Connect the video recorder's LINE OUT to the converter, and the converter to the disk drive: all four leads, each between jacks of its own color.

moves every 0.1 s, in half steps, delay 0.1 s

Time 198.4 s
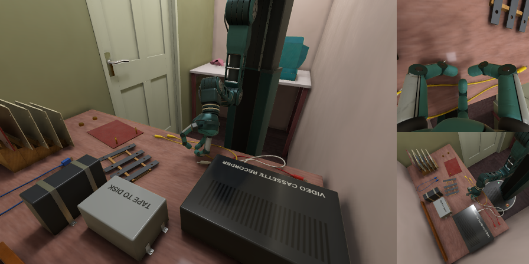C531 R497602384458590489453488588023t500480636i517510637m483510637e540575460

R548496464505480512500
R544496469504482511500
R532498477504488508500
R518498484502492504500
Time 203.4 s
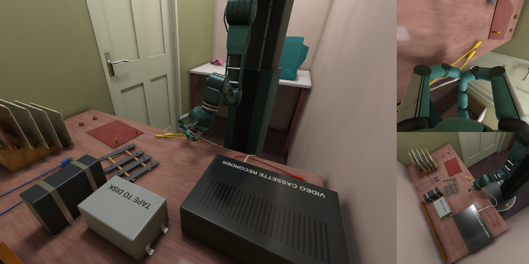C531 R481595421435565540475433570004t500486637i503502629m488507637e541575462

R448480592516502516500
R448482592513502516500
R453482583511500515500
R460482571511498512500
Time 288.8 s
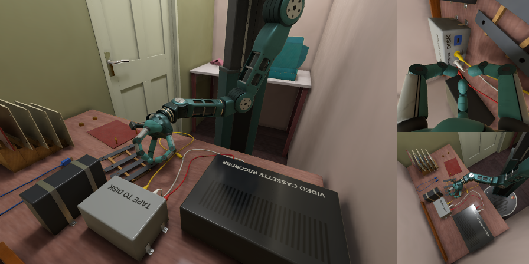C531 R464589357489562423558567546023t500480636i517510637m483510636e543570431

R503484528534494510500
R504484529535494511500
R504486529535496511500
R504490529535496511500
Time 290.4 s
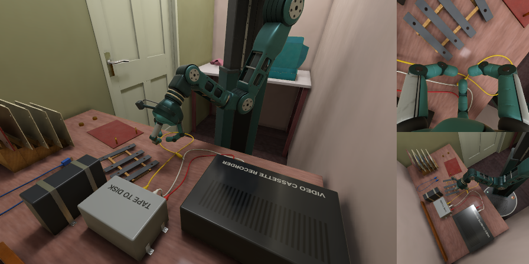C531 R467592388469594514540500592023t500480636i517510637m483510636e543569425

R505528525536498506500
R505530525535498508500
R505526519531498507500
R503520515525498505500
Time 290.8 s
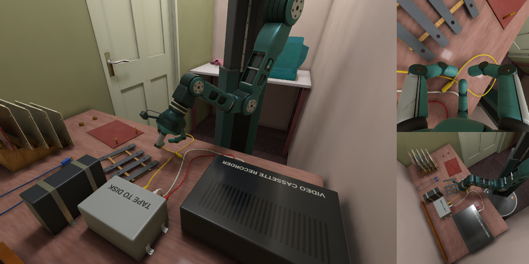C531 R468598394464586537539478589023t500480636i517510637m483510636e547569423

R502514510516498503500
R502510507509500502500
R502506504506500502500
hold
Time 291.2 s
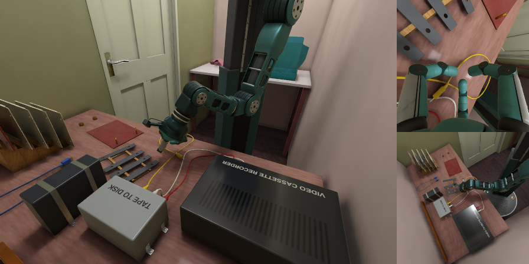C531 R468600396462581544540471587023t500480636i517510637m483510636e548570423

hold
R500500500
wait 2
R494506508
R487514515
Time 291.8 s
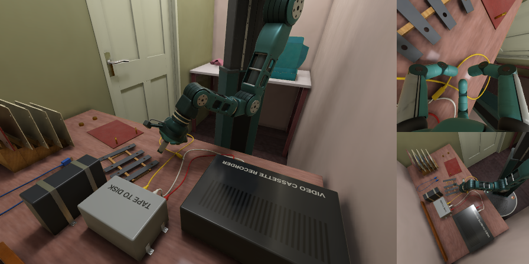C531 R468601396462581544539471587023t500480636i517510637m483510636e548570423

R481522523501500498500
R477526525
R483528517
R491526508
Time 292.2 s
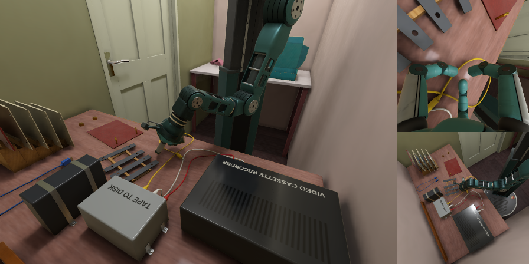C531 R464606401462581545539470587023t500480636i517510637m483510636e547570425

R497522503
R499516502
R502512501
Rt500505501i496497500m504498501
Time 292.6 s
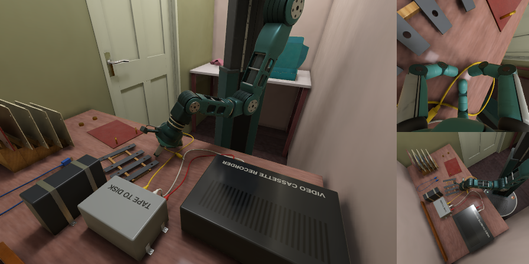C531 R463609401462581544539471587022t500481636i517510637m483510636e547570425

hold
Rt500505500i495497500
R499510502502500501500t500505500i495497500m504498500
Rt500504500i495497500m504498500
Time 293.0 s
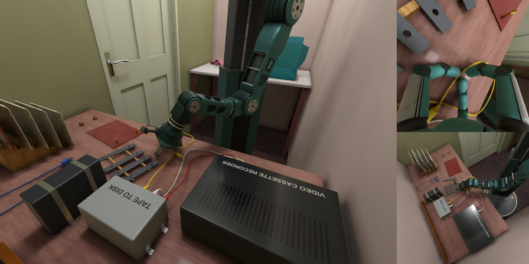C531 R464609401462581544539470587013t500486637i512507637m486508636e547570425

Rt500504500i495497500
Rt500505500i495497500m503498501
Rt500505500i495497500m503498501
Rt500505500m503498501
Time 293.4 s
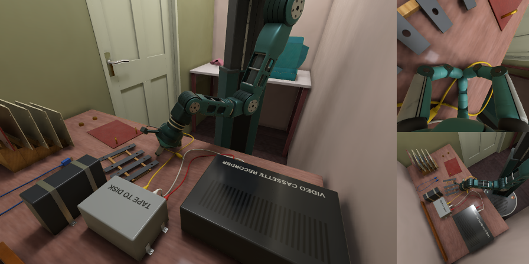C531 R464609401462581545539470587001t500492637i507504638m491505636e547570425

Rt500506499i494497499m504498501
Rt500507498i493496498m504498500
Rm505497499
Rt500506497m505497499
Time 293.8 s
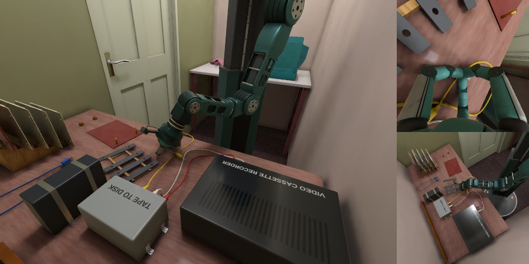C531 R464609401462581545539470587000t500494640i506504641m493504638e547570425

Rt500506497m506497499
R499508502m504498499
Rt500507495i492495493m505497496
Rt500509493i489493491m508496494
R496504502497506500500t500511491i485492488m511494491
R493498505494516498500t500513489i483490484m513492488
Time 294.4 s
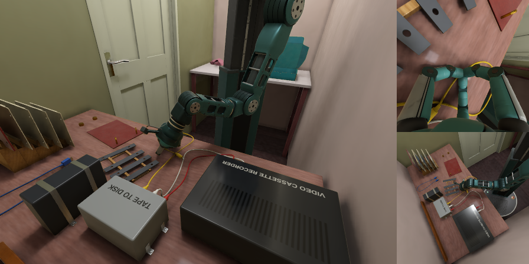C531 R463609401463582545540471587000t500494640i506504641m493504638e547570425

R486486507491524498500
R481474510490530500500m514492488
R476466519490532500500t500511492i487492489m511494492
R472464531491532498500t500509493i489494491m508496494
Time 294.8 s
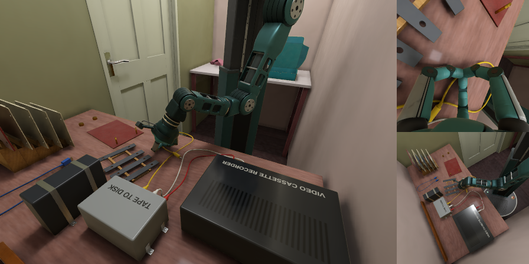C531 R461606403472585545555475580000t500494640i506503640m493504638e541567423

R473474542491530498500
R475494552491528498500
R485512555493528496500
R502524554493530496500
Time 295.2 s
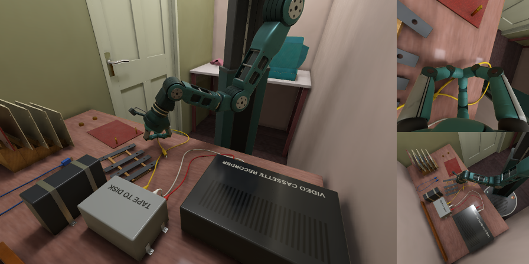C531 R455602413484588544571479567000t500494640i506503640m493504638e535565425

R514528545493532496500
R519528534491532498500
R515520523491530498500
R511512515493524496500
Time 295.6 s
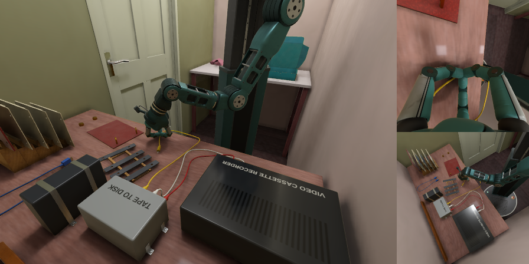C531 R459608422498592540586481547000t500494640i506503640m493504638e536566428

R506508508495516496500
R502504504498510499500
hold
R500500500
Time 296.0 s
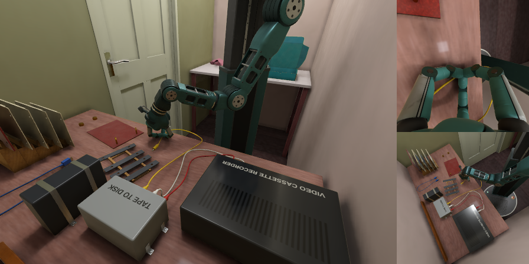C531 R460609424503593538590481540000t500494640i506503640m493504638e535566429

R501500498500500500500
hold
R500500500
hold
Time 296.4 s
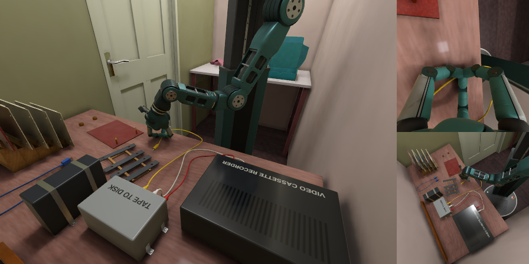C531 R460609424503593538590481540000t500494640i506503640m493504638e535566429

hold
Rt500508494i490494492
R497500500t500502495i496497494m503498496
Rt500492498i505503496m495503498
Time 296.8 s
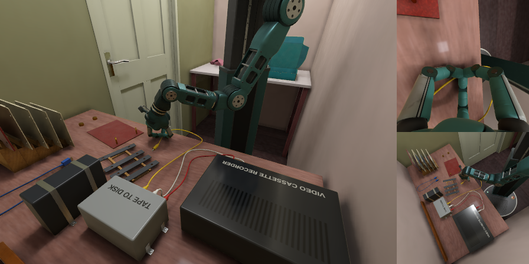C531 R460609424503593538590481540000t500493639i506503640m493504638e535566429

R498498499t500489498i511506497m490506499
R500488497t500488500i510506498
R501476493t500493499
R499466479
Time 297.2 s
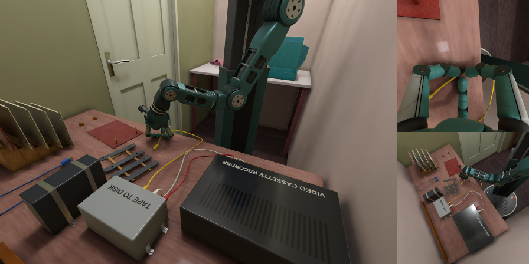C531 R459608423503593538590481540019t500482637i515509636m484509637e535565428

R496464463
R497466456
R499472457
R497478469
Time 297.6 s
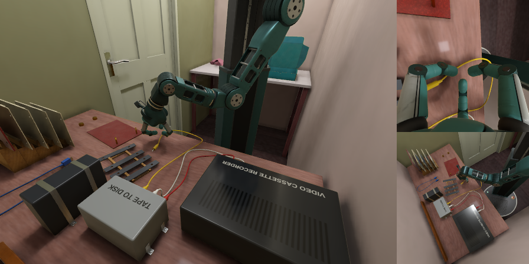C531 R459600414503592538590481540023t500480636i517510636m483510637e531563424

R498486480
R499494489
R501498496
hold
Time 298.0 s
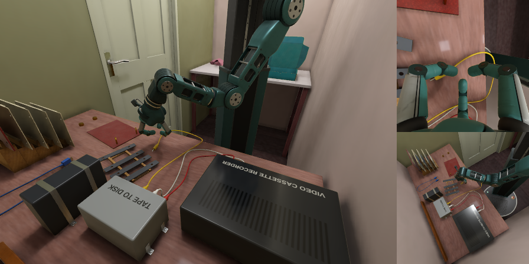C531 R458598411503592538590481540023t500480636i517510636m483510637e530562422

R500500500
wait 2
B497500505
B490500518
B481499536
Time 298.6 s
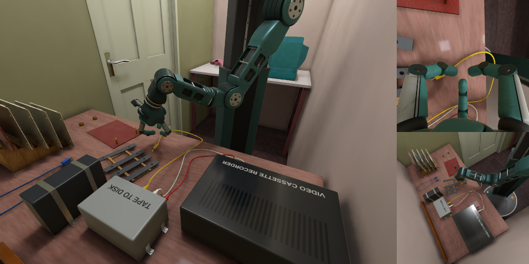C531 R459598410502592538589481542023t500480636i517510636m483510637e530562423

R500498503 B474499551
R500498503 B470498558
B469498558
B472499551
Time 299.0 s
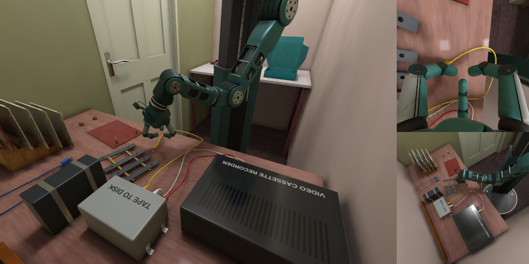C531 R464597405496593538582481555023t500480636i517510636m483510637e533562429

B479499538
B489500522
hold
R501500498
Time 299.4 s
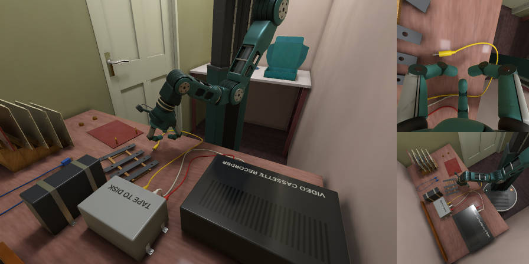C531 R467597403493593537576481562023t500480636i517510636m483510637e533562432

hold
hold
hold
hold
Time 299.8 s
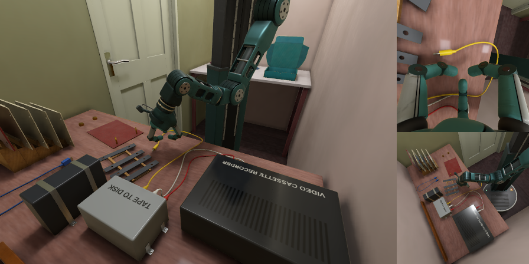C531 R467598403493593537576481562023t500480636i517510636m483510637e533562432

hold
hold
R500496500497496500500
R496490502492492501500
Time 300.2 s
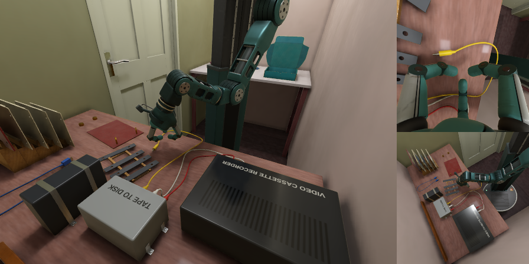C531 R467597403492593537575481563023t500480636i517510636m483510637e533562432

R495484503486486501500
R492482504480482502500
R492480504476480501500
R490480502473478501500
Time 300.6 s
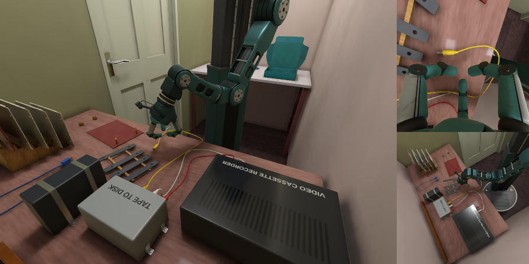C531 R465594403488596524568490572023t500480636i517510636m483510637e534564437

R487484503472476503500
R488490505471476504500
R488496505469476503500
R486504504469476503500
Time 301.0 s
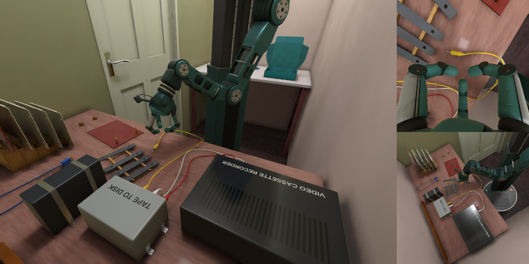C531 R462591403484599497552511585023t500480636i517510636m483510637e534566445

R485510503469478503500
R486516504469478503500
R487524503471478504500
R489528504471480504500
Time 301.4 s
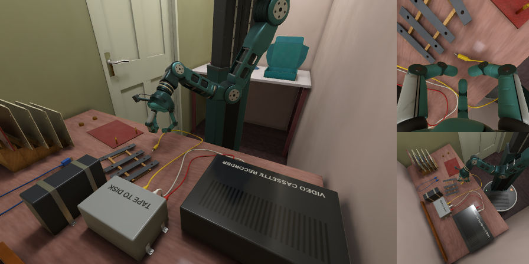C531 R459594403483595475538530587023t500480636i517510636m483510637e535568451

R492530504473482504500
R493526502477484502500
R494518501485488503500
R497512500490494502500
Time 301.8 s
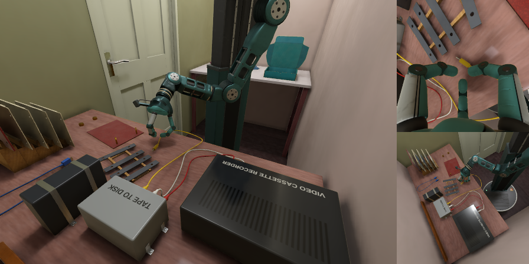C531 R457599403486589456526546585023t500480636i517510636m483510637e534568455

R500508500494496501500
R500504500497498500500
hold
hold
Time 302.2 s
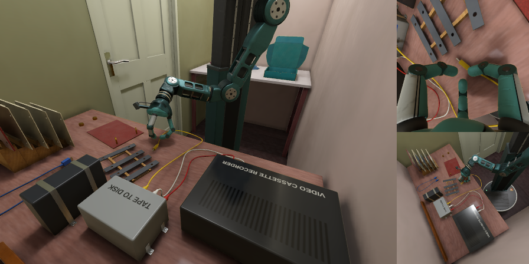C531 R457601403486587452524550583023t500480636i517510636m483510637e534568456

hold
R496512492
R494526485
R494534482498500499500
R494534485
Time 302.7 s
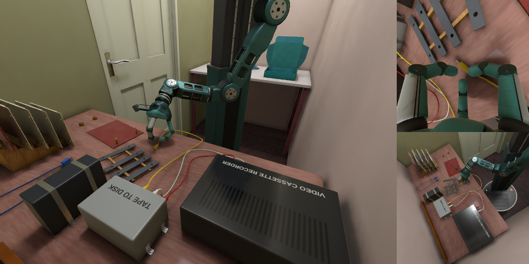C531 R456605401486587452524550583023t500480636i517510636m483510637e533567455

R496530492
R500522497
hold
hold
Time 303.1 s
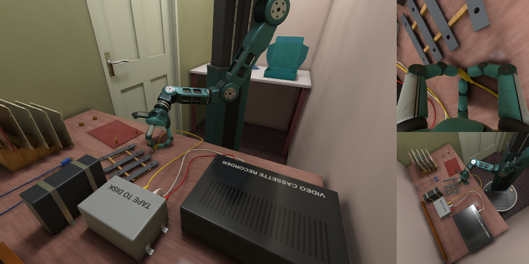C531 R456609399486586451524551583022t500480636i517510636m484510636e533567454

R502510501t500505500i496498500m504498500
hold
hold
Rt500501499i498499499m502499499
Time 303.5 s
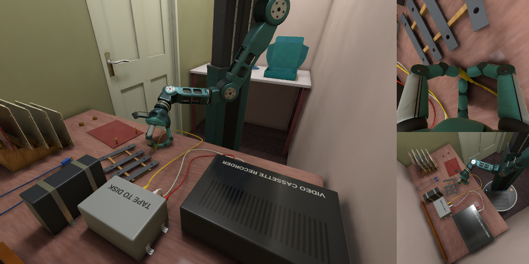C531 R456609399486586452524550583015t500485636i514508636m486508636e533567454

Rt500503498i496498497m504497497
Rt500504497i495497496m506496495
Rm506497496
Rt500502500i495497497
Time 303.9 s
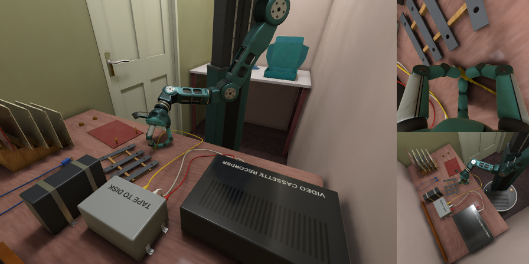C531 R456609399486586452524550583011t500488633i513507635m487508635e533567454

hold
Rt500500501
Ri494497497
Ri495498497m506497497
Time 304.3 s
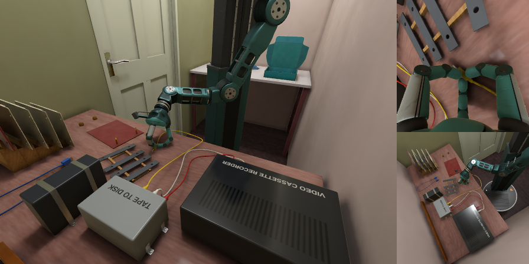C531 R456609399486586452524550583011t500488633i513507635m487508635e533567454

Rt500499502i495498497m506497497
R503500500497498503500t500501500i492496494m509496494
R506484499492496506500t500503500i490495493m511495493
R510458500485494509500t500503499i490495492m510495492
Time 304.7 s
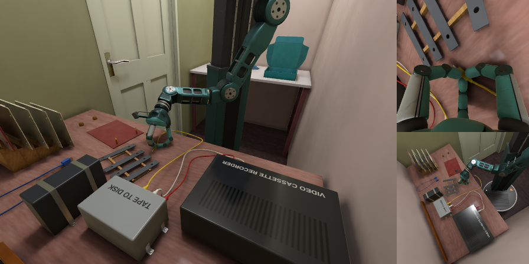C531 R456609399485586450522552583011t500488634i513507635m488507635e534567455

R514432501481490513500i489495492m511495492
R520416501480490515500t500501500i489495492m511495492
R523404498479490513500i489495492m511495492
R529400496480490512500t500500501i489495492m511495492
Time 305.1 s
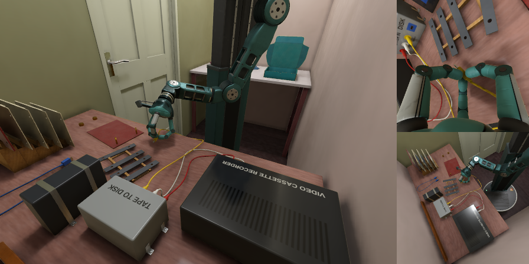C531 R460590399481574436510566574009t500490633i513507635m488507636e538569457

R536402494484490510500i489495491m511496491
R547406487485490509500i489495491m511496491
R556412482485490509500i489496491m511496491
R566420479485490509500i488496491m512496491
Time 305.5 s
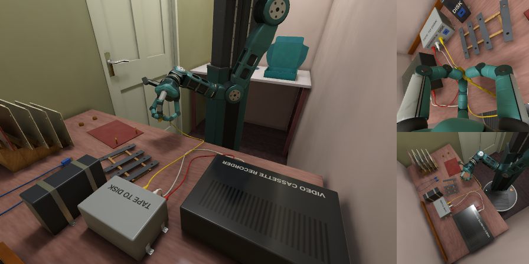C531 R470569396480565427500575566009t500490633i513507635m488507635e542571458

R574432476486492507500i488496491m512496491
R584444471488492505500t500500502i489496492m512496492
R591456468488490505500i489496492m512496491
R595468469488490505500i488496491m512496491
